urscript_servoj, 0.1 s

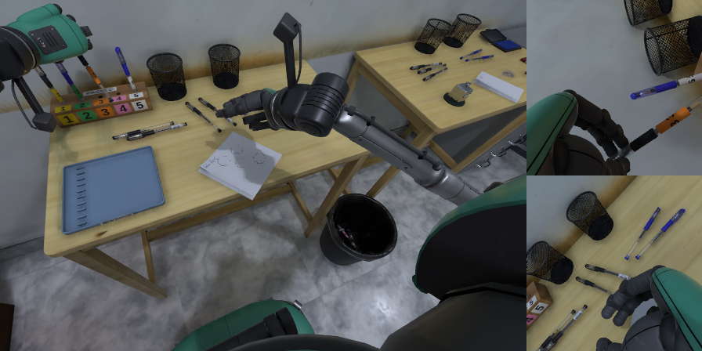R joints 21 51 -22 136 28 -69 129, 509 -137 900, 46 75 -47, 63 -65 -42, 19, tips 15 30 124, 24 64 125, 6 64 126, -10 40 66, -21 39 59. L joints 99 40 -101 82 6 -12 16, 754 109 947, 92 12 -38, -17 98 -12, 6, tips 15 -35 125, 23 -57 125, 6 -56 125, -10 -43 56, -22 -41 51. Torso joints 192. Base. Head -24 46. Camera 152 -33 1226, 49 -28 -83, -40 -91 8
servoj([0.3745, 0.8906, -0.3816, 2.3654, 0.4874, -1.1976, 2.2558]) # right
rq_move(203) # right
set_thumb([0.015, 0.030, 0.124]) # right
set_index([0.024, 0.064, 0.125]) # right
set_middle([0.006, 0.064, 0.126]) # right
set_ring([-0.010, 0.040, 0.066]) # right
set_little([-0.021, 0.039, 0.059]) # right
servoj([1.7303, 0.6964, -1.7666, 1.4371, 0.1082, -0.2038, 0.2812]) # left
rq_move(240) # left
set_thumb([0.015, -0.035, 0.125]) # left
set_index([0.023, -0.057, 0.125]) # left
set_middle([0.006, -0.056, 0.125]) # left
set_ring([-0.010, -0.043, 0.056]) # left
set_little([-0.022, -0.041, 0.051]) # left
set_torso([0.192])
set_base([0.000, 0.000, 0.0000])
set_head([-0.4183, 0.8050])

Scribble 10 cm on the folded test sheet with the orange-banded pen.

servoj([0.3743, 0.8915, -0.3808, 2.3653, 0.4886, -1.1966, 2.2554]) # right
rq_move(204) # right
set_middle([0.006, 0.065, 0.125]) # right
servoj([1.8236, 0.5780, -1.9278, 1.2178, 0.1535, -0.0261, 0.2183]) # left
rq_move(255) # left
set_thumb([0.015, -0.045, 0.122]) # left
set_index([0.023, -0.052, 0.124]) # left
set_middle([0.006, -0.050, 0.122]) # left
set_ring([-0.011, -0.043, 0.056]) # left
set_little([-0.021, -0.041, 0.051]) # left
set_base([0.000, 0.000, 0.0001])
set_head([-0.4173, 0.8027])
